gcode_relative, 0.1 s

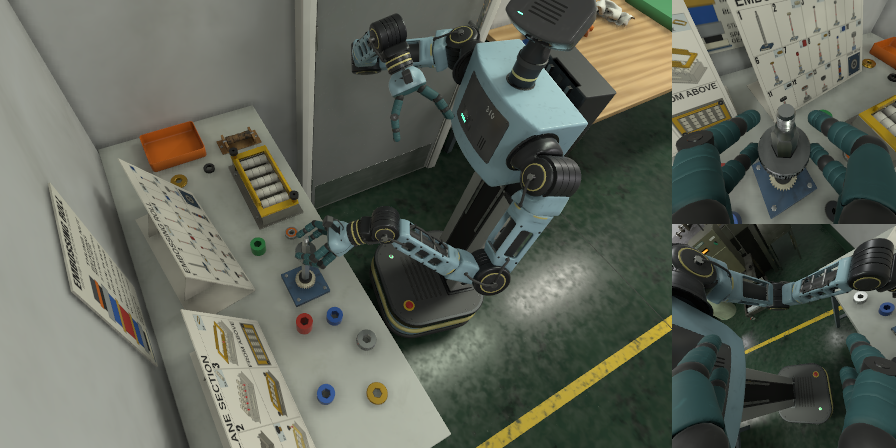R 292 21 1213, -26 73 -63, 91 -3 -41, 112, tips 19 -66 131, 19 66 131, -19 66 131, -19 -66 131. L 605 161 979, 82 -21 -54, -25 -97 0, 43, tips 19 30 131, 19 -30 131, -19 -30 131, -19 31 131. Base. Camera 719 674 1893, -19 -52 -83, -97 25 7

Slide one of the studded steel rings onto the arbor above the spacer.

T2 G91 G1 X0.1 Y0.0 Z-22.2 A0.0 B0.0 C0.0 S42.7
